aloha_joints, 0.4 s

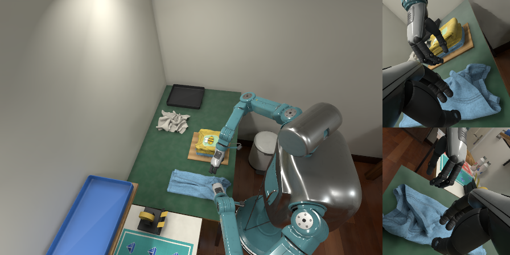R joints 67 48 -77 123 61 -51 9, 414 -77 100, 3 7 -100, 42 90 7, 26, tips 15 27 124, 21 67 125, 4 67 125. L joints 60 47 -73 127 56 -55 11, 389 68 92, 3 -7 -100, -41 91 -7, 26, tips 15 -27 124, 21 -67 125, 4 -68 125. Torso joints 282. Base. Camera 400 486 1195, 15 -60 -78, -98 -18 -5
[1.050, 0.823, -1.272, 2.212, 0.971, -0.952, 0.189, 0.27, 0.015, -0.027, 0.124, 0.021, -0.067, 0.125, 0.004, -0.068, 0.125, 1.169, 0.842, -1.348, 2.143, 1.059, -0.885, 0.156, 0.27, 0.015, 0.027, 0.124, 0.021, 0.067, 0.125, 0.004, 0.067, 0.125, 0.282, 0.000, 0.000, 0.000]

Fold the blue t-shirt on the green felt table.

[0.961, 0.849, -1.299, 2.239, 0.880, -0.858, 0.166, 0.29, 0.015, -0.026, 0.124, 0.021, -0.068, 0.125, 0.004, -0.068, 0.125, 1.072, 0.848, -1.399, 2.220, 0.894, -0.814, 0.223, 0.29, 0.015, 0.026, 0.124, 0.021, 0.068, 0.125, 0.004, 0.068, 0.125, 0.282, 0.000, 0.000, 0.000]
